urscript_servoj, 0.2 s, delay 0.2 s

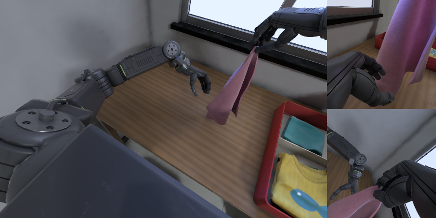R joints 86 35 -62 104 92 -60 1, 504 11 397, 12 29 -95, 35 88 31, 0, tips 14 36 103, 19 48 106, 3 48 105, -11 41 102, -24 43 92. L joints 47 41 -49 84 109 -65 -5, 510 106 158, -49 -55 -67, -75 67 0, 35, tips 13 -16 104, 18 -63 105, 3 -63 105, -11 -64 102, -23 -66 92. Torso joints 716. Base. Head 32 57. Camera 113 38 612, 46 29 -84, 53 -85 0
servoj([1.4926, 0.6096, -1.0802, 1.8214, 1.6007, -1.0550, 0.0175]) # right
rq_move(255) # right
set_thumb([0.014, 0.036, 0.103]) # right
set_index([0.019, 0.048, 0.106]) # right
set_middle([0.003, 0.048, 0.105]) # right
set_ring([-0.011, 0.041, 0.102]) # right
set_little([-0.024, 0.043, 0.092]) # right
servoj([0.8129, 0.7168, -0.8481, 1.4621, 1.8942, -1.1424, -0.0899]) # left
rq_move(145) # left
set_thumb([0.013, -0.016, 0.104]) # left
set_index([0.018, -0.063, 0.105]) # left
set_middle([0.003, -0.063, 0.105]) # left
set_ring([-0.011, -0.064, 0.102]) # left
set_little([-0.023, -0.066, 0.092]) # left
set_torso([0.716])
set_base([0.000, 0.000, 0.0000])
set_head([0.5601, 0.9964])

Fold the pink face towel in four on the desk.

servoj([1.4936, 0.6100, -1.0803, 1.8247, 1.5994, -1.0554, 0.0220]) # right
set_thumb([0.015, 0.053, 0.094]) # right
set_index([0.017, 0.035, 0.100]) # right
set_middle([0.004, 0.041, 0.102]) # right
servoj([0.8124, 0.7177, -0.8480, 1.4631, 1.8936, -1.1414, -0.0896]) # left
rq_move(146) # left
set_thumb([0.013, -0.015, 0.105]) # left
set_little([-0.023, -0.065, 0.092]) # left
set_base([0.000, 0.000, -0.0004])
